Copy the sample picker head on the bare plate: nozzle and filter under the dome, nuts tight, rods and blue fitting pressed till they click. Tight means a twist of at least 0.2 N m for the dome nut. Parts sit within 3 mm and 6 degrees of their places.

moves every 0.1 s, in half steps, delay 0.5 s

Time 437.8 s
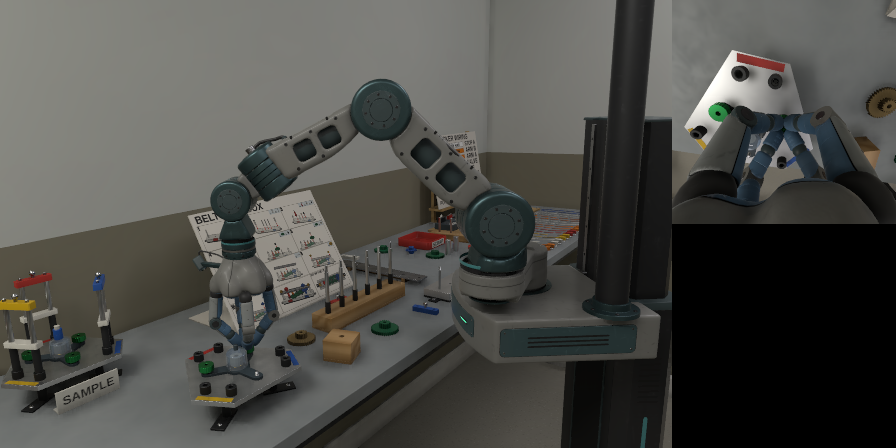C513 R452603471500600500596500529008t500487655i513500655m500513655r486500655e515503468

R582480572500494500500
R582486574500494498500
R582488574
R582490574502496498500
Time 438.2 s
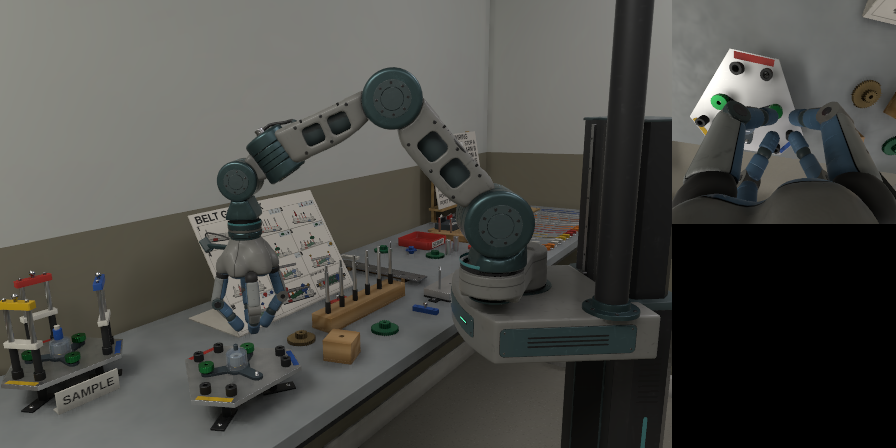C513 R458593476500600500596500529032t500474657i525500657m500525657r475500657e524496470

R581492577502494498500
R579498579500494498500
R578502583500494498500
R580504583502494498500
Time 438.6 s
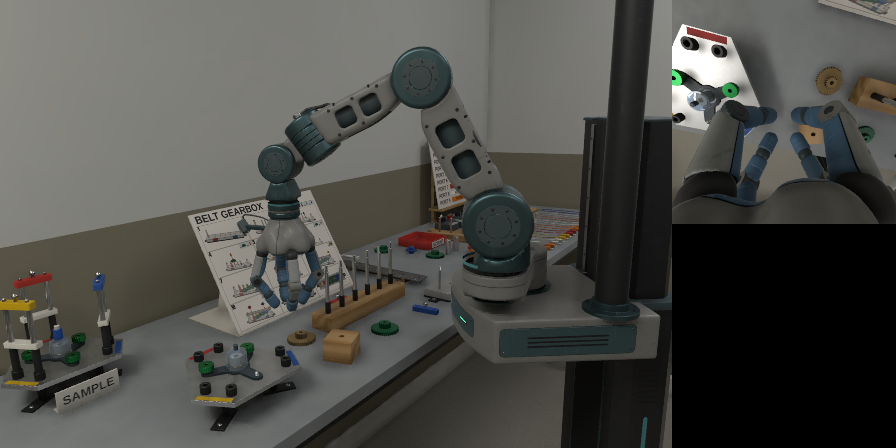C513 R475589491499600500595501532033t500474657i526500658m500526657r474500658e538489474

R579504581502494498500
R577502581e517502518
R577502581500496500500
R579504581500494500500
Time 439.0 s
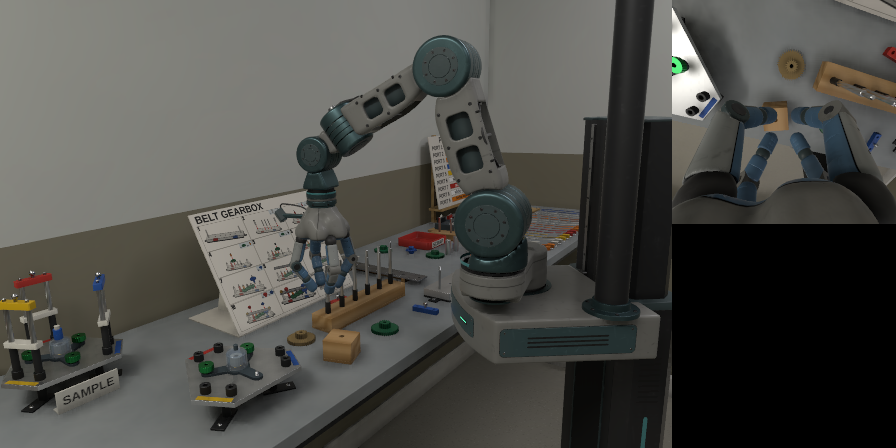C513 R492588508500600499593501536033t500474657i526500658m500526657r474500658e546486476

R577504581502494498500
R575504582502494498500
R577502581
R579504581500496500500e481500549
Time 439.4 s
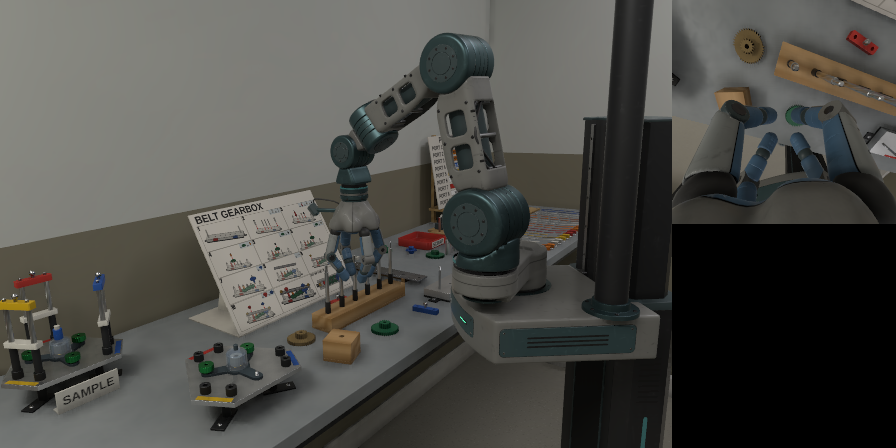C513 R508588525500600500592500539033t500474657i526500658m500526657r474500658e550486480

R577504581500494500500e476498556
R575504582502494498500e483502563
R577502581502494498500e491506570
R579502581500494500500e495506576
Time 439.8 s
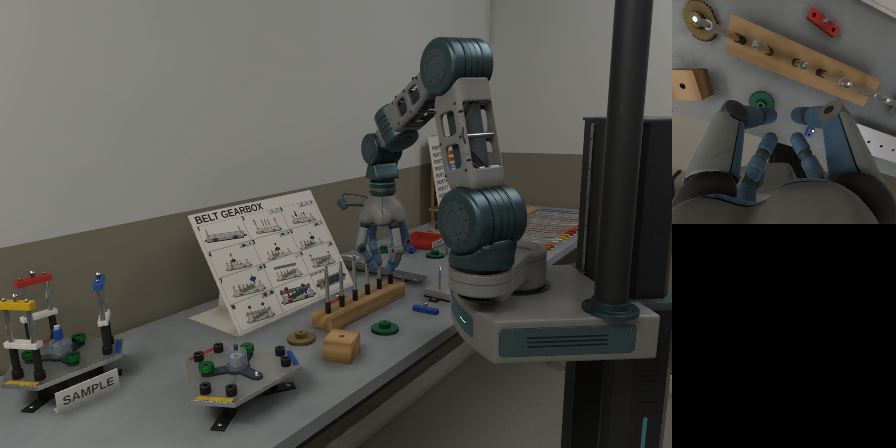C513 R525589542500600500590500544033t500474657i526500658m500526657r474500658e549486487

R579504581500494500500
R581504577502494498500
R584504572502496498500
R588504569502496500500
